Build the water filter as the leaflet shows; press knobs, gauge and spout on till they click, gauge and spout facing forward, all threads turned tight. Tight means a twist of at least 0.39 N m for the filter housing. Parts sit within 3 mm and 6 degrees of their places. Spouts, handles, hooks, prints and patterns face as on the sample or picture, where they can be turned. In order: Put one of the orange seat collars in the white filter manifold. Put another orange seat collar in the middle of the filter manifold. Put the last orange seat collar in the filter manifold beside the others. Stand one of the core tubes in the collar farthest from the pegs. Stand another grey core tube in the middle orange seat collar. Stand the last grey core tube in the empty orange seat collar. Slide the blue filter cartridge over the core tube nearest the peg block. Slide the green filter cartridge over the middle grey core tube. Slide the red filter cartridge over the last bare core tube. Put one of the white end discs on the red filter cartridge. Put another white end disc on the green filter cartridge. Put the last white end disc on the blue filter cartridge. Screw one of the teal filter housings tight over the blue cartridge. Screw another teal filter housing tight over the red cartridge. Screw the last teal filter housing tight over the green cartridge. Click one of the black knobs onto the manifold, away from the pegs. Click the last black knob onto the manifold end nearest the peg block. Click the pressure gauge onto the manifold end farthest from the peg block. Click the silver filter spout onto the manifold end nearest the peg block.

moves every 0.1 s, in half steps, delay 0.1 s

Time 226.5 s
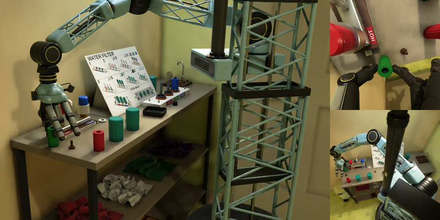C518 R403621561503600497571496430034t500470676i530619662m500527678r470618663e474501637

R500488500t500512497i500492506m500482494r500493505
R502472502i500492505r500493504
R513438512i500492505
R526408523i500492505r500496502
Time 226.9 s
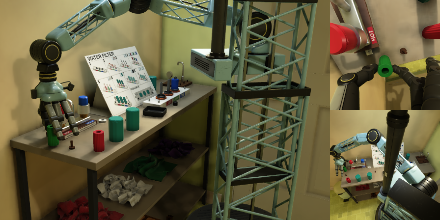C518 R403619561503600497571496430033t500470676i530610669m500527678r470608670e475500637

R545400543i500492505r500494503e529410560
R568416560i500494503r500493504e538406577
R582436576e545406586
R591450583r500495502e551408584
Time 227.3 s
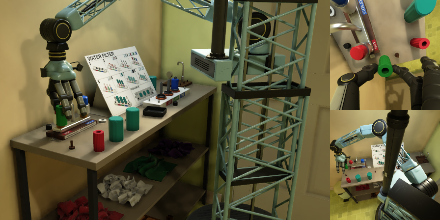C518 R412600569502600497571497430033t500471676i530600674m500527678r470601673e481481649

R595464587i500497501e553418583
R594476591e557428579
R592484595i500496501r500498501e560434577
R592488597e562440574
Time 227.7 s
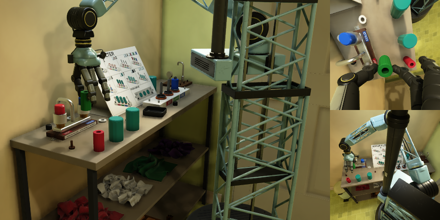C518 R431592587501600497571497430033t500471676i530597675m500527678r470596675e493463666

R591490599e565444570
R589494601e567448566
R585494602e569452564
R583496604e573456563
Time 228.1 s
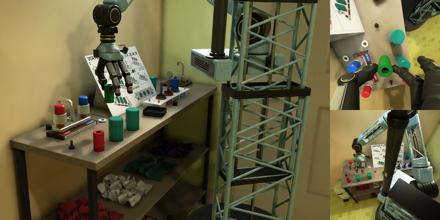C518 R451590607501600497571497430033t500471676i530594676m500527678r470595676e508449680

R581496606e576460559
R576496607e578462557
R570494609e580466555
R566496608e580472553
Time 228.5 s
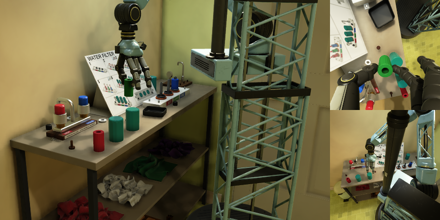C518 R468588629502600497571497430033t500471676i530594676m500527678r470595676e525440693

R562496608e582472544
R560496609e582456507
R554494609e575446474
R550494606e566450467
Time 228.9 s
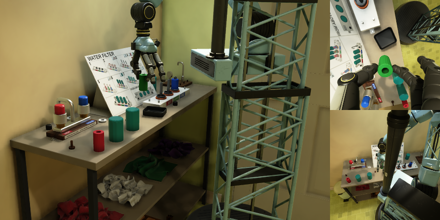C518 R482588653502600497571496430033t500471676i530594676m500527678r470595676e543432700

R548494610e563468493
R545494616
R545496618
R543496616
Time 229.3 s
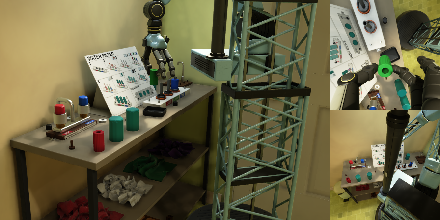C518 R492586676502600497571496430033t500471676i530594676m500527678r470595676e558425699

R541496615
R541496619
R537496617
R532500606
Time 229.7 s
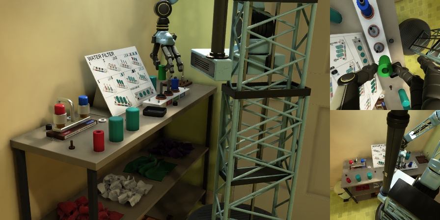C518 R502586701502600496571496430033t500471676i530594676m500527678r470595676e572425708

R528506590
R520514573
R514520552
R509522531
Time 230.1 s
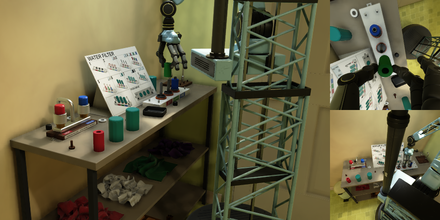C518 R508587721502600496571496430033t500471676i530594676m500527678r470595676e581429716

R504518515
R502510504
R500504502
hold
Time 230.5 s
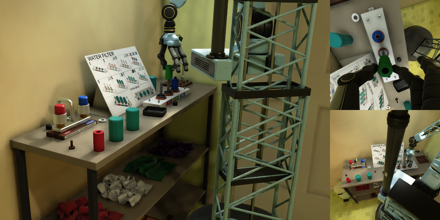C518 R509591726502600497571496430033t500471676i530594676m500527678r470595676e580431719

hold
hold
R500502500502500498500
R500506500
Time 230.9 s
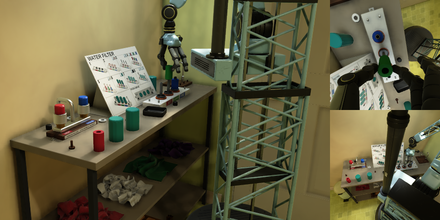C518 R509591726502600497571497430033t500471676i530594676m500527678r470595676e580431719

R498508500
R500508500
R500508500
R500510500
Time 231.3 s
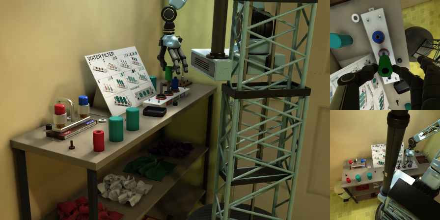C518 R509593726503600498571497430033t500471676i530594676m500527678r470595676e578432719

R500510500
R502508500
hold
R500502500
